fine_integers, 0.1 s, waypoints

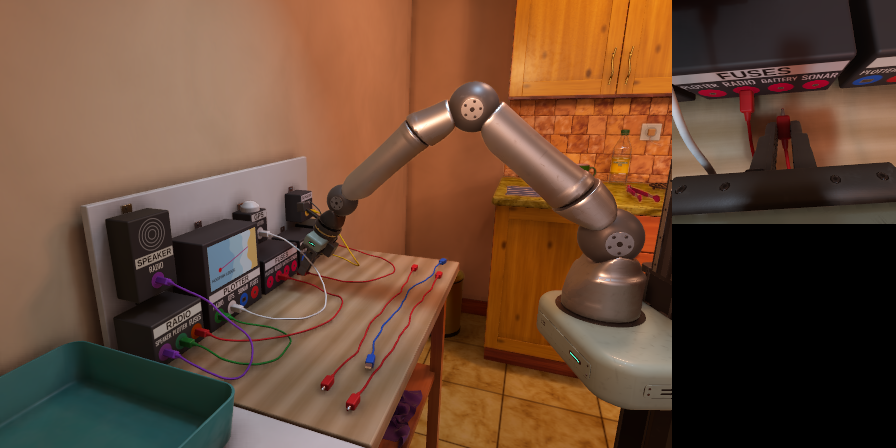R 689 -215 43, 46 -19 -87, -38 -93 0, 14. Base. Camera 569 856 454, 3 -96 -26, -100 -3 -1
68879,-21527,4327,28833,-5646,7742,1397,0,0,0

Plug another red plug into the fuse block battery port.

70191,-22022,4228,28838,-5640,7734,0,-10,5,2
